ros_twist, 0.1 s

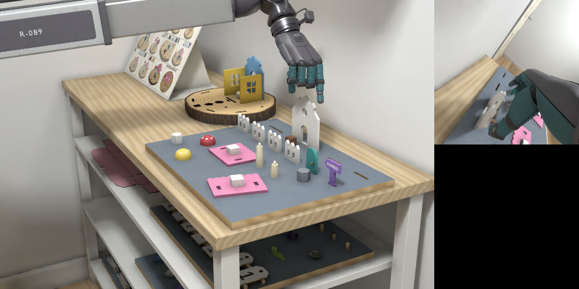R 759 -318 138, 0 0 -100, -2 -100 0, 61, tips 15 -7 122, 15 101 119, 6 36 86, -9 31 79, -18 32 70. Base. Camera 16 -1348 505, 42 83 -36, 89 -46 -3

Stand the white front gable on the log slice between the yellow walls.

twist: {linear: {x: -0.004, y: 0.002, z: -0.049}, angular: {x: 0.00, y: 0.00, z: 0.00}}
gripper: {position: 0.058}
thumb: {thumb_x: 0.001, thumb_y: 0.036, thumb_z: 0.003}
index: {index_x: -0.007, index_y: -0.025, index_z: 0.008}
middle: {middle_x: 0.000, middle_y: 0.000, middle_z: 0.000}
ring: {ring_x: 0.000, ring_y: 0.000, ring_z: 0.000}
little: {little_x: 0.000, little_y: 0.000, little_z: 0.000}
cmd_vel: {linear: {x: 0.000, y: 0.000}, angular: {z: 0.00}}
